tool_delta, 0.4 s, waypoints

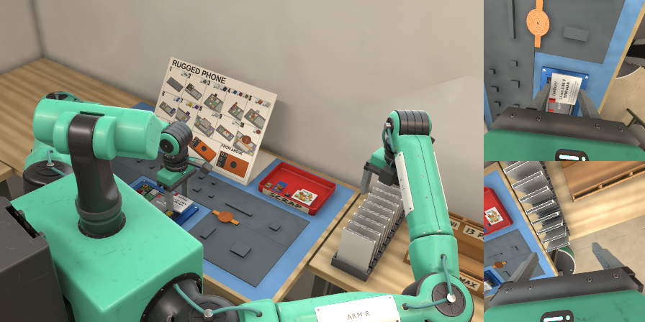R 376 759 881, 0 100 0, 72 0 -70, 110. L -137 931 1058, 0 100 0, -56 0 -83, 57. Base. Camera 996, 3 60 80, 100 -5 0

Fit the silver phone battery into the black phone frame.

R500500500 L433499519500499500494 B500500500
